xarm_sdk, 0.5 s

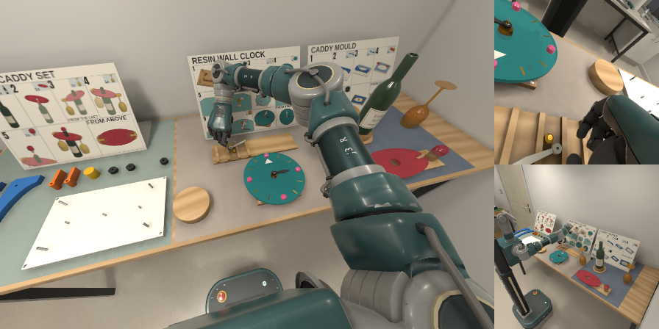R 575 -52 52, 0 0 -100, -91 42 0, 10, tips 17 29 107, 18 65 108, 6 44 75, -10 40 66, -21 39 60. Base. Head -14 53. Camera 127 -20 494, 58 -14 -80, -24 -97 0
arm.set_servo_cartesian([574.8, -52.1, 52.0, 180.0, 0.1, -114.9])
arm.set_gripper_position(92)
arm.move_thumb(17.4, 29.0, 106.8)
arm.move_index(17.5, 65.2, 108.1)
arm.move_middle(6.2, 43.6, 74.7)
arm.move_ring(-9.8, 39.8, 66.3)
arm.move_little(-21.2, 39.1, 59.7)
base.move(0.0, 0.0, 0.0)
head.move(-13.7, 52.8)

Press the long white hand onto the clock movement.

arm.set_servo_cartesian([573.8, -52.0, 46.6, 179.9, -0.5, -95.8])
arm.set_gripper_position(93)
arm.move_thumb(17.4, 28.8, 106.8)
arm.move_index(17.4, 65.2, 108.1)
arm.move_middle(6.2, 43.5, 74.7)
arm.move_ring(-9.8, 39.9, 66.5)
arm.move_little(-20.9, 39.5, 59.7)
base.move(0.1, 0.0, 0.0)
head.move(-13.6, 52.7)
